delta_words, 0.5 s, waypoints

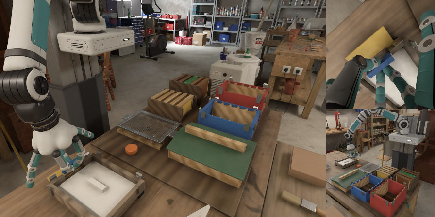R -257 399 422, 11 98 16, 82 0 -57, 10, tips 0 -14 147, 100 -33 140, 7 10 148, -8 11 147, -100 -32 139. Base. Camera 467, 0 47 88, 100 -1 0

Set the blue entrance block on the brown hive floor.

R down 21 tipaway 0 close 10t500506497i501500499m497496497r501497498l500500500 B500500500
